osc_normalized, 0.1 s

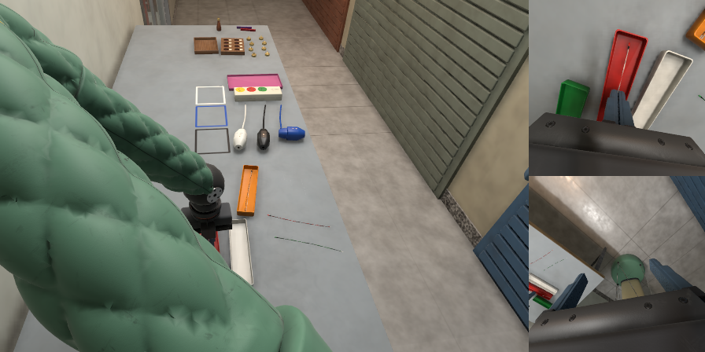R 641 31 371, 0 0 -100, 0 -100 0, 110. L 430 647 46, 0 0 -100, 62 -78 0, 1. Camera 34 334 751, 66 29 -69, 45 -89 5

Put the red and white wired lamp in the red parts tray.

[0.000, -0.001, 0.000, 0.000, 0.000, 0.000, -1.00, 0.002, 0.001, -0.044, 0.000, 0.000, 0.000, 0.94]
